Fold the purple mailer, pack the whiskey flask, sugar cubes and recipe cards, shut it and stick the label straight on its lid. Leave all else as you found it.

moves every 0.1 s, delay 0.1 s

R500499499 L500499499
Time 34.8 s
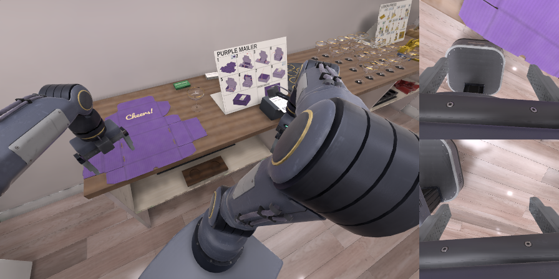C551 R561609338500600500566500575110e528531270 L424613323500600500565500576110e427542245 E451551

R500497499 L500497499
R500492499e500492500 L500492499e500492500
R500484499e500484500 L500484498e500484500
R500477499e500478499 L500477498e500478499
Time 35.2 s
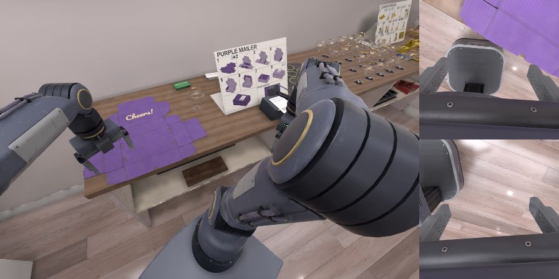C551 R561609338500600500566500575110e528531270 L424613323500600500565500576110e427542245 E451551

R500472498e500478498 L500472499e500477499
R500472498e500478498 L500472499e500477500
R500476499e500478500 L500476499e500478500
R500478499e500478501 L500479499e500478500
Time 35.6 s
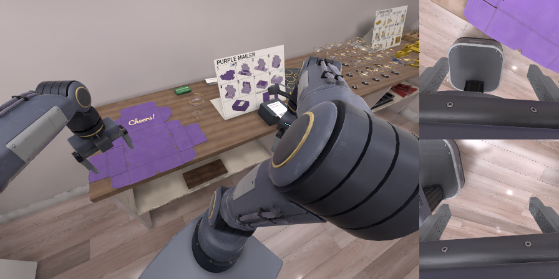C551 R561607338500600500566500575110e528531269 L424611323500600500565500576110e427542245 E451551

R500478499e500479500 L500479499e500479500
R500478498e500478500 L500478499e500478500
R500477499e500478500 L500477498e500477500
R500478499e500478500 L500478498e500478500
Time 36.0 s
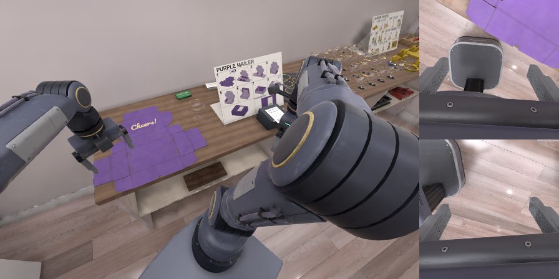C551 R561607338500600500566500575110e528531269 L424612323500600500565500576110e427542245 E451551

R500479499e500479500 L500478499e500479500
R500482498e500478501 L500481499e500479500
R500488498e500482502 L500488499e499483501
hold
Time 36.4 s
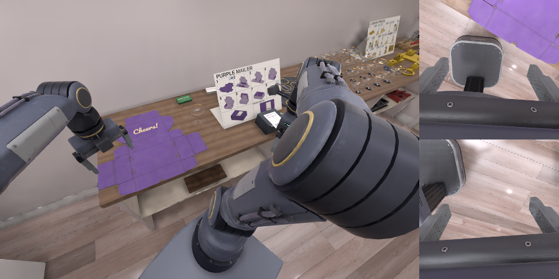C551 R561609338500600500566500575110e528531270 L424613323500600500565500576110e427542245 E451551

hold
hold
hold
hold
B501500497
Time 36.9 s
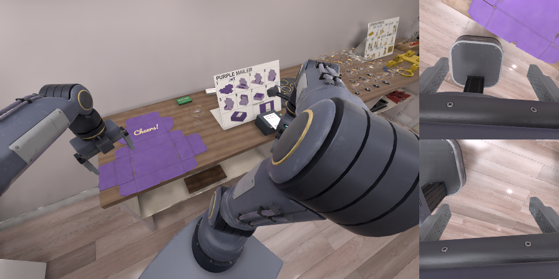C551 R561609338500600500566500575110e528531270 L424613323500600500565500576110e427542246 E451551

B504501486
B509503470
B514505454
B518505441
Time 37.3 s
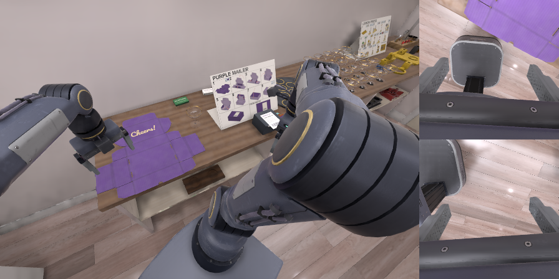C551 R560609338500600500566500575110e528531269 L424613323500600500565500576110e426542247 E451551

B520506432
L500500499 B521506429
B522506427
B520505433
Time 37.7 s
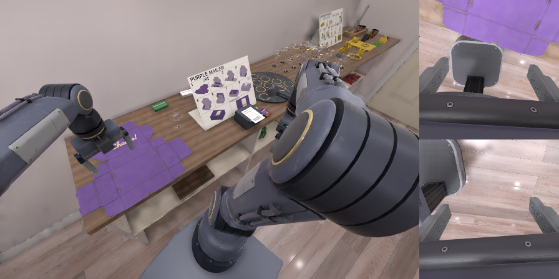C551 R561609338500600500566500575110e528531269 L424613323500600500565500576110e426542248 E451551

B518505440
B513504455
B509503469
hold
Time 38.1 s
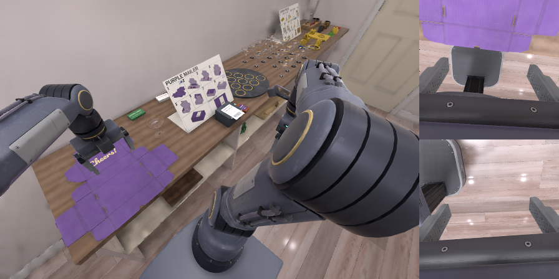C551 R561609338500600500566500575110e528531269 L424613323500600500565500576110e427542246 E451551

hold
hold
B500500499 E508500
E531501
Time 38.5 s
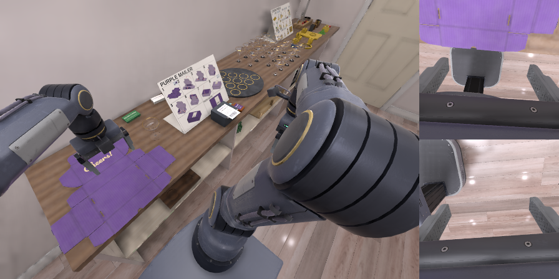C551 R561609338500600500566500575110e528531270 L424613323500600500566500576110e427542246 E451551

E564502
E599503
E624504
E635504
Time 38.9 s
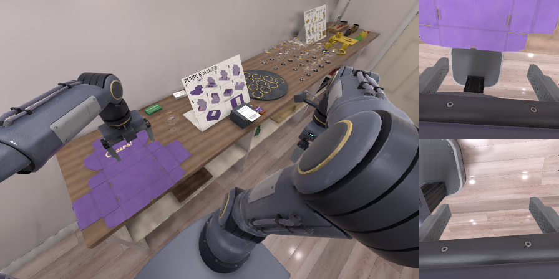C551 R586609319500600500583500556110e537531261 L451613339500600500583500556110e433542264 E466551

E628504
E605503
E568502
hold
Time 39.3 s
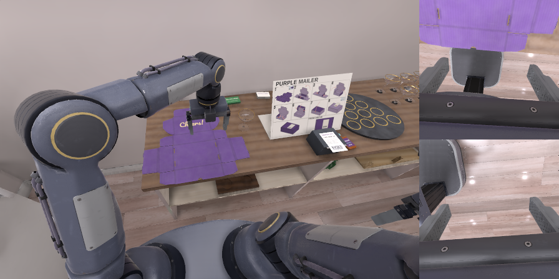C552 R618609265500600500600500508110e547531239 L510613350500600500600500508110e457541293 E495552

hold
hold
hold
hold
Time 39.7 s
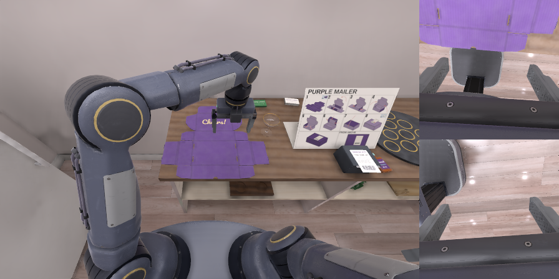C552 R620609255500600500600500500110e547531235 L519613349500600500600500500110e463541296 E500552

hold
R485507514500500500497 L483513496500500499494
R472515529500500501494 L467526494500500499488
R463519537 L456533493500500499500
R464519537501500500490 L457532493500500498482
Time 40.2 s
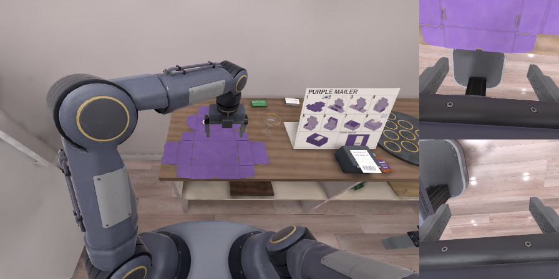C552 R612614265499600499600501500105e545531233 L509621347501600500600499500098e456539294 E500552

R465520537501500501500 L458533492
R465520537500500501497 L458532492500500499495
R466520537500500501500 L459532493500500499500
R466519536501500501497 L459532493500500498494
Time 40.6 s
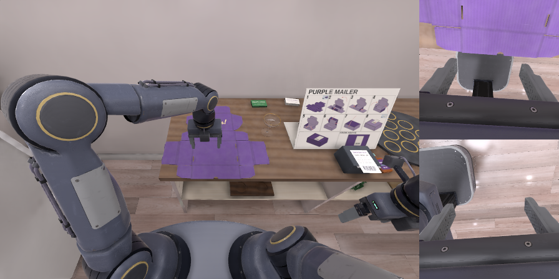C552 R598622280499600499600501500097e546532232 L492635344503600500600497500087e446538292 E500552

R465519537e515498509 L458533492
R465519537501500501497 L458532492500500499494
R466519536 L460531493500500499500
R466519537501500501497 L462530493500500499500
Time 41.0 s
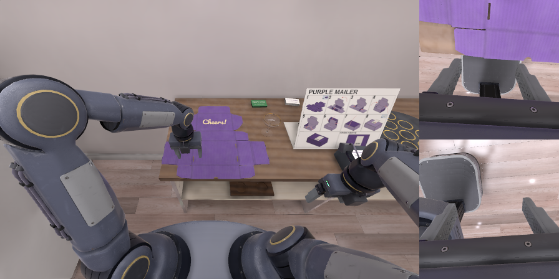C552 R584630296498600500600502499091e554531237 L475649341505600500600495500075e439539293 E500552

R466519538 L475520495
R467519537501500502496
R467519537
R466519537501499501497
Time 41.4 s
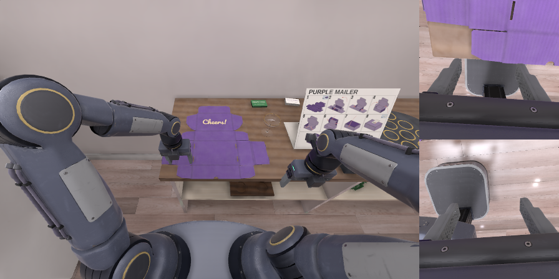C552 R570638311496600500600504499084e573532249 L469654340506600500600494500075e436540294 E500552

R466519538501500501500
R465520538501500501497
R466519537
R466519536500500501497
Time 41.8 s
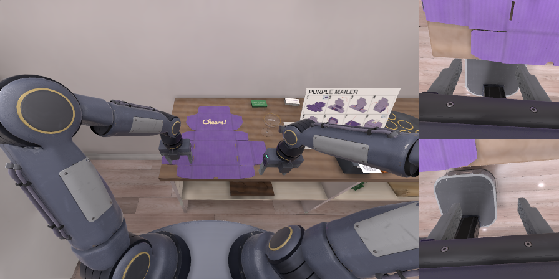C552 R556647327495600500600505500078e593543273 L469654340506600500600494500075e436540293 E500552

R466519536
R469518534501501501500
R480511521
hold
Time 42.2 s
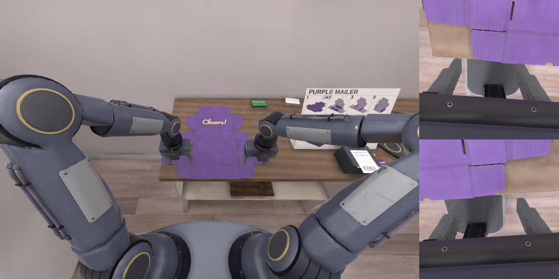C553 R544654340494600500600506500075e594553293 L469654340506600500600494500075e436540293 E500552

R499499500
hold
hold
R500499499
hold
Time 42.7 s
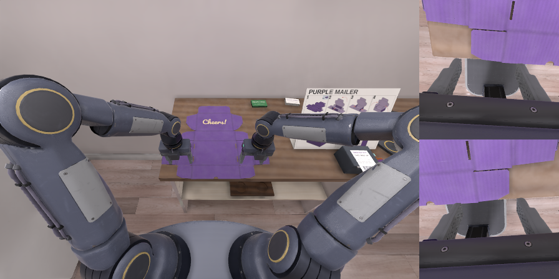C552 R544654340494600500600506499075e593553293 L469654340506600500600494500075e436540293 E500552

R500498498
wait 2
R500499499
hold
R500509500 L499509499
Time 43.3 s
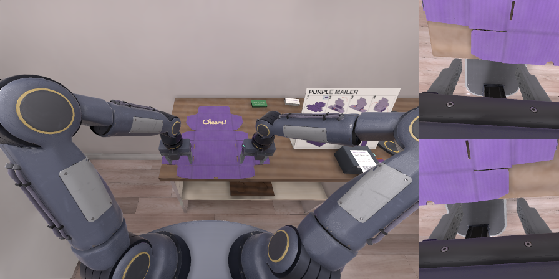C552 R544653340494600500600506499075e593552293 L469654340506600500600494500075e436540293 E500552

R500526500 L499526500501500499500
R500540500499499501500e504523525 L500540501
R500544500e504526528 L500544501
R500536500e502521522 L501535500
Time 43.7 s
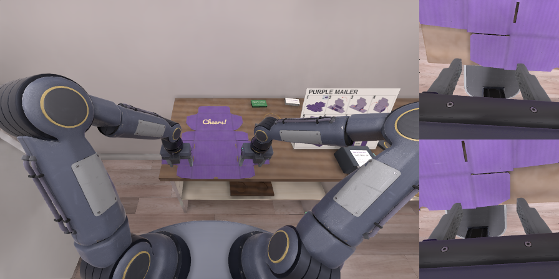C552 R544665340493600499600507500075e595560301 L469665341507600500600493500075e440545303 E500552

R499524498e499514515 L500524499
R500513498 L499513499
R500508499 L499507499
R500505500 L500505499
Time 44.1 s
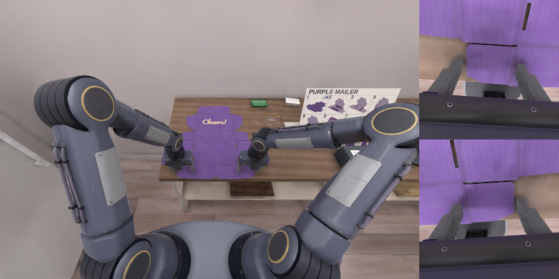C552 R544675340493600499600507500075e594564306 L469675341507600500600493500075e442549308 E500552

R499502500
hold
hold
R500499499
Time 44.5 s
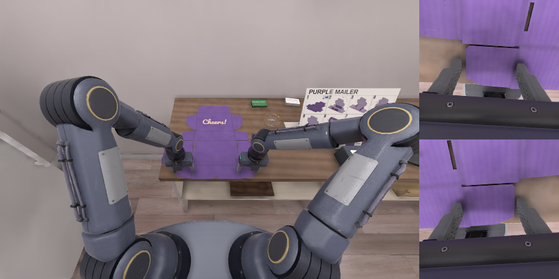C552 R544676340493600500600507500075e594565306 L469676341507600500600493500075e442549308 E500552

hold
hold
L499499499
hold
hold
L500499499
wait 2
R500501499 L500501499
R500502499 L500502499
hold
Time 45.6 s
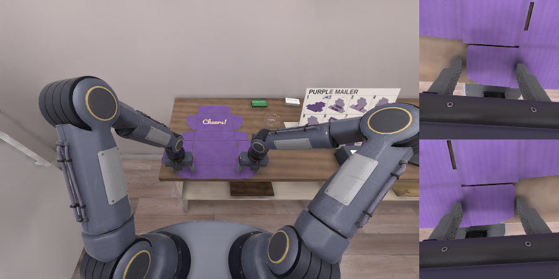C552 R544676340493600500600507500075e594565306 L469676341507600500600493500075e443550309 E500552

hold
hold
R497501500 L502501500
R495502500 L505502500
R492502500 L508502500
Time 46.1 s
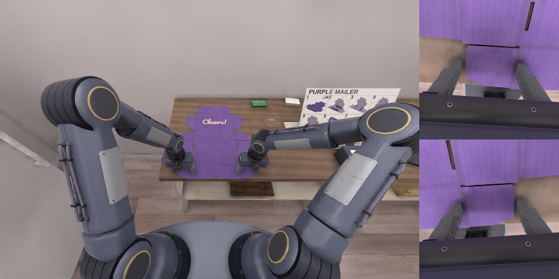C552 R544676341494600500600506500076e594565307 L469676341506600500600494500076e444550309 E500552

R490502500 L509502500
R492501499 L507501500
R493500499 L504500499
R491499494 L501499495
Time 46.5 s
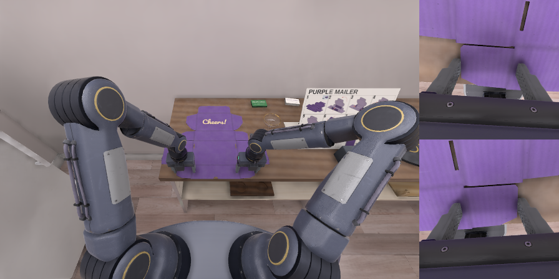C552 R543677341496600499600504500077e592565308 L471677341504600500600496500077e445550309 E500552

R488499490 L498499490
R486499486 L496499486
R485499486 L496499486
R486499486 L496500487
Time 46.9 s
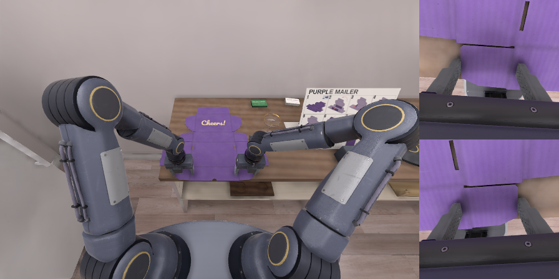C552 R540676337495600499600505500077e591563308 L468676337505600500600495500077e444548307 E500552

R486499487 L496499487
R489497491 L498498491
R492495496 L502496496
R494493499 L504493499
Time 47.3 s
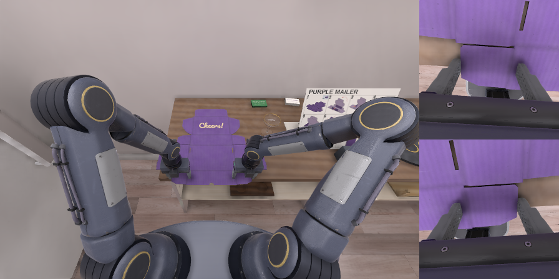C552 R538676333495600499600505500077e589562308 L466676333505600500600495500077e442547305 E500552

R494492500 L505491499
R493489500 L506489500
R492487500 L507488499
R490485500e502497495 L508486500
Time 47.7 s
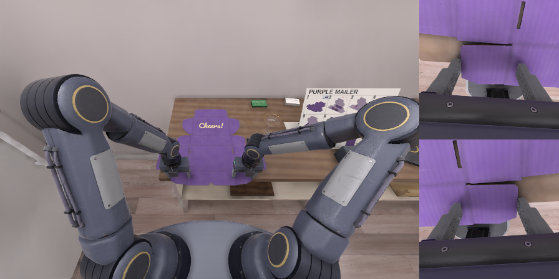C552 R537673333495600499600505500077e589560305 L466673333505600500600495500077e441545302 E500552

R491487500 L508487499
R500498499 L499498500
R509510499 L490510500
R510518499 L489519499
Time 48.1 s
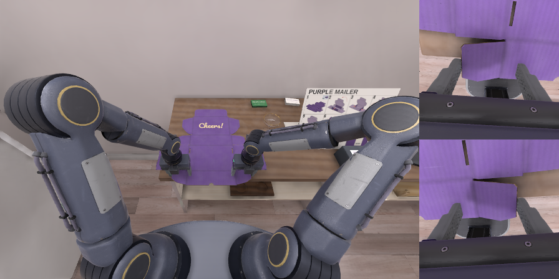C552 R537670333494600499600506500075e591559304 L466670334506600500600494500075e440544302 E500552

R504518500 L496518499
R496511499 L504510499
R491501499 L508501499
R491491499501500501500 L508491499500500499500
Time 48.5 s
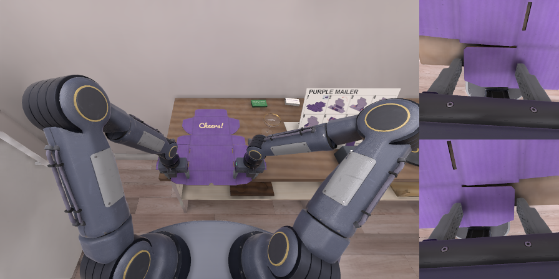C552 R538676333493600499600507500075e590562307 L465676333507600500600493500075e441547305 E500552

R491484500501500503500 L508484499500500497500
R488481500 L511481500
R485481500500500504500 L514482499501500496500
R481483499e501498497 L518483499
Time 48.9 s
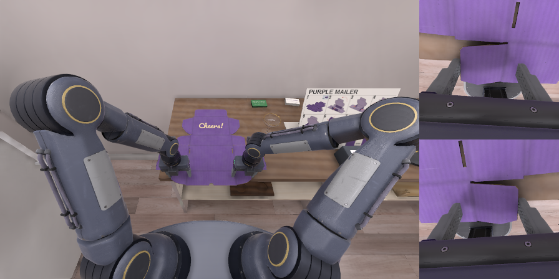C552 R536670333493600500600507500078e590558304 L468670333508600500600492500078e439544301 E500552

R478484499500499505500e500499499 L521484499500501496500
R479487499500499504500e497499502 L522487500500500496500
R479488500500500504500e496498502 L521488500500500496500
R478489499500500505500e498501502 L522489499500500494500
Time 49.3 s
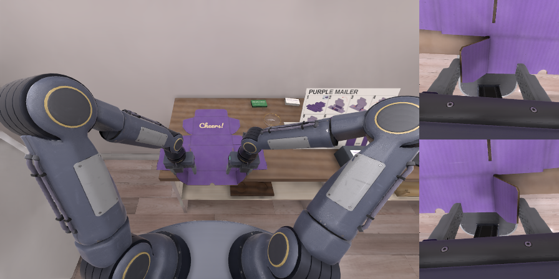C552 R527664333488599500599512501075e589558304 L476664333512599500599488500076e440542298 E500552

R478491499500500508491 L522491499500500492491
R480496499500500510500 L520496499500500490500
R483503499500501512475 L517503499500500488475
R487510499500500512500 L513510499500500487500
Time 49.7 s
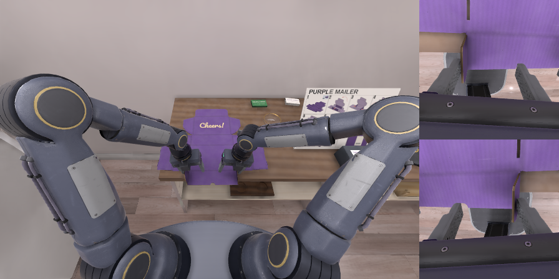C552 R519661333477597499597523500075e590560305 L484661333523597500597477500075e436543299 E500552

R491514499500500512465 L509515499500500487465
R494517499501500512500 L505518499500500488500
R496518499501500510500 L503518499501500490500
R496517499500500507500 L503516499501500493500
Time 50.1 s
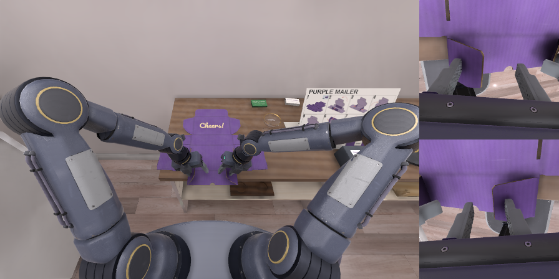C552 R516668333460592500592540500040e596568307 L488668333540592500592460500069e427551306 E500552

R497514499500500504500 L503513499500500496500
R498508499 L503508499
R501500498500500499510 L500500499500500501510
R508484499499500493500e497487492 L492482499500500507500
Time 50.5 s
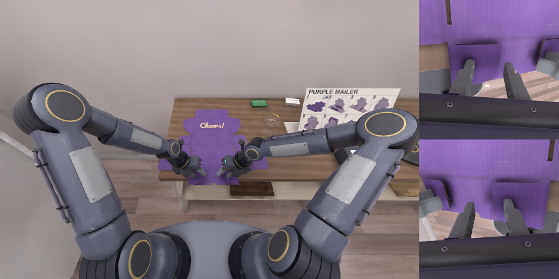C552 R515672333456590500590544500040e597570309 L489672333544590500590456500040e426554309 E500552

R516467499499500487525e493472482 L484466500500500513525
R521459502500500484500e489465477 L479459501500500516500
R522464506501500483510e487471482 L477464506500500517507
R519481521500500487500 L479481521500500513500
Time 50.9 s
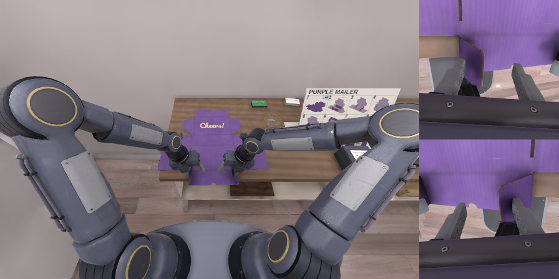C552 R521660334473596500596527500067e593558301 L482660334527596500596473500067e433541296 E500552

R516498536500500492500 L482498537500500509500
R515509548500500495500 L483509548500500506500
R515512550500500495504 L485512550500500504504e503522531
R514513549500500496500 L485513549500500504500
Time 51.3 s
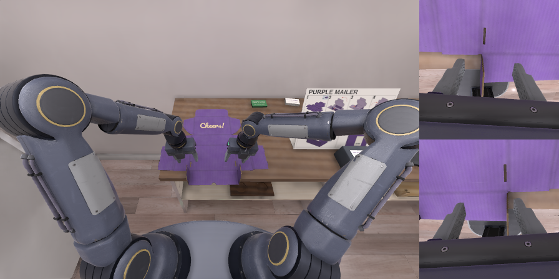C552 R528659349484599500599516500071e591564308 L475659349515599500599485500071e436547304 E500552

R514513549501500496500 L485513549501500504500
R515513550501500496500e492528525 L486512550501500504500
R514513551501500496504 L485513551501500503504
R514514550501500496500 L485513550500500503500
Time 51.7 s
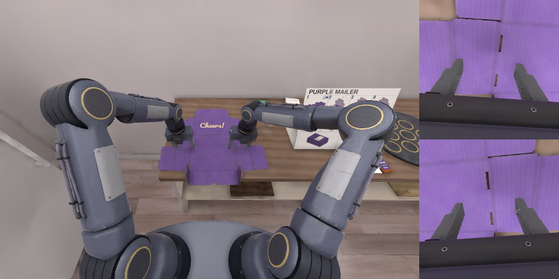C552 R534664370490599499599510500075e587575319 L469664370510599500599490500075e439558316 E500552

R513512547501500496500 L486512546501500503500
R508507529 L491507529501500503500
R503502511
L500498500
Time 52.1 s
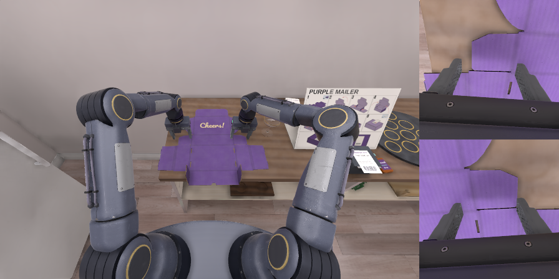C553 R539669385494600499600506500075e583582324 L464669385506600500600494500075e441566323 E500552

hold
R500501499 L501502500
R503510500 L504511500500499499500
R506519501 L507520499
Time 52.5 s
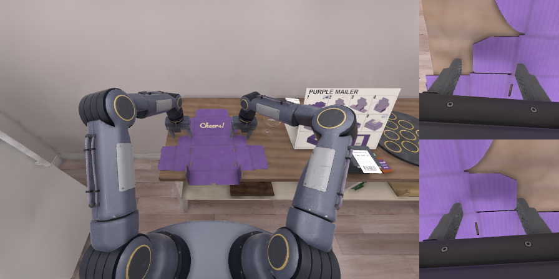C553 R539669386494600500600506500075e583582325 L464669386506600500600494500075e441567324 E500552

R505520501 L506521498500499500500
R501515500 L503515499
R497506499e500508503 L503507499
R495502499 L504503499
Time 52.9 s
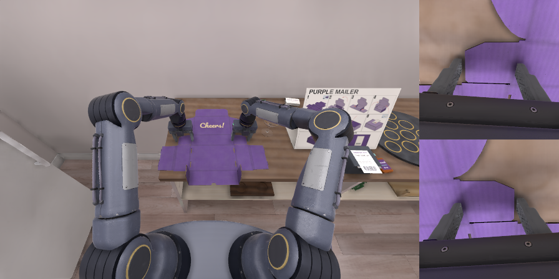C552 R541676387494600500600506500075e583586326 L466676386506600500600494501075e443571326 E500552

R492502499500499500500 L507502499
R490502499 L509502499
R491500499 L508501499
R493499499 L506500499
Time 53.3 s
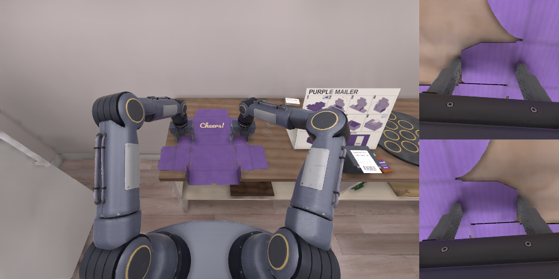C552 R540677387496600500600504501077e581586327 L468677386504600500600496501077e444571327 E500552

R493497499 L506498499
R493495498 L505496499
R493492498 L506492499
R493490498 L506490498
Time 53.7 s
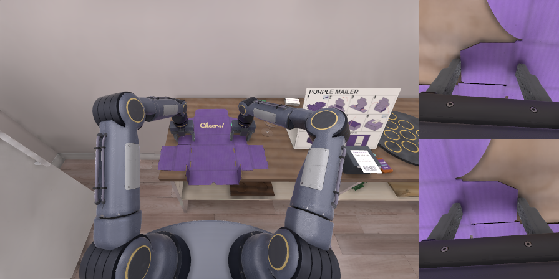C553 R539676386496600500600504501077e582585326 L467676386505600500600495501077e444570326 E500552

R492488498 L507488498
R491486498 L508487498
R489485498 L510485499
R490486499 L509487499
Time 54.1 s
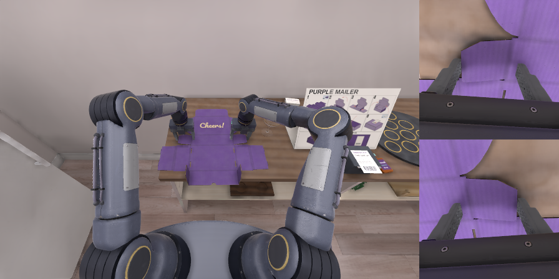C553 R539671386496600500600504501077e581583325 L468671386505600500600495501077e444568324 E500552

R499497499 L501497499
R508510499 L491510499
R509519499 L490518499
R504518499 L495518499
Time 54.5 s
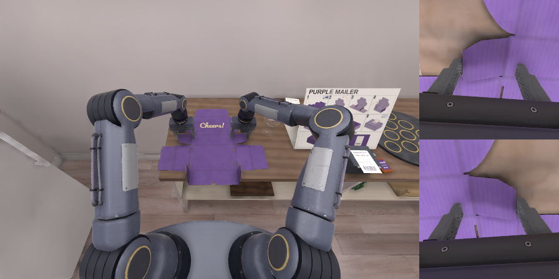C553 R540672387495600500600505501075e583584325 L467672386506600500600494501075e443569325 E500552

R496510498 L504510498
R492500499 L508501499
R491490499500500501500e498500501 L509490499500500499500
R490484499500500503500e502498498 L509484499500500497500
